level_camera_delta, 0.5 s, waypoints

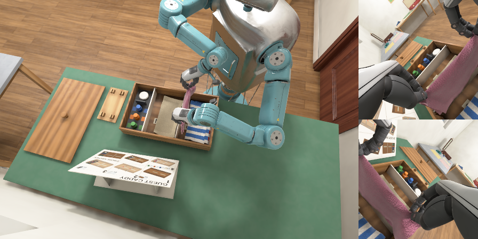R 15 836 510, -3 100 0, -100 -2 3, 0, tips 15 43 122, 23 57 124, 4 55 124. L -23 836 329, -3 100 1, 93 3 -38, 0, tips 19 -44 123, 16 -58 125, 4 -52 123. Base. Camera 1063, -4 93 37, 100 4 0

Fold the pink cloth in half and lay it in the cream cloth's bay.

R502505499500499500500t505522489i497485493m501493496 L501506499500499500500t499477488i504519492m501505497 B500500500
